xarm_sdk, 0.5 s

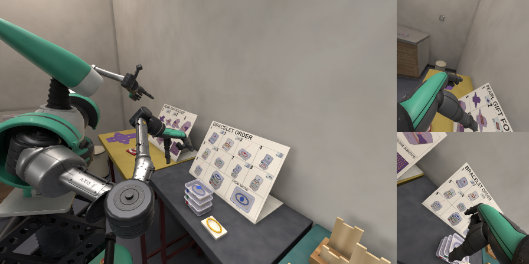R 471 -91 187, 25 -15 -96, 94 27 20, 69, tips 15 -10 123, 15 104 124, 7 44 74, -10 40 66, -21 39 60. L 393 412 354, 71 41 -58, 50 -86 0, 96, tips 15 12 123, 21 -106 124, 4 -106 125, -13 -107 122, -28 -104 102. Base. Camera 293 -753 521, 34 88 -32, 94 -35 3
right.set_servo_cartesian([470.5, -91.0, 187.3, 167.9, 11.9, 103.6])
right.set_gripper_position(612)
right.move_thumb(14.8, -10.2, 123.4)
right.move_index(15.1, 104.1, 124.2)
right.move_middle(6.5, 43.7, 73.8)
right.move_ring(-9.9, 40.1, 65.9)
right.move_little(-21.4, 38.8, 59.6)
left.set_servo_cartesian([392.7, 412.4, 354.2, 180.0, -54.8, 30.1])
left.set_gripper_position(850)
left.move_thumb(15.1, 12.0, 123.1)
left.move_index(21.1, -105.7, 124.2)
left.move_middle(4.0, -106.2, 125.3)
left.move_ring(-12.5, -106.9, 121.6)
left.move_little(-28.1, -104.4, 102.2)
base.move(0.0, 0.0, 0.0)

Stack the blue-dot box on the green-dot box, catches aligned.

finish()
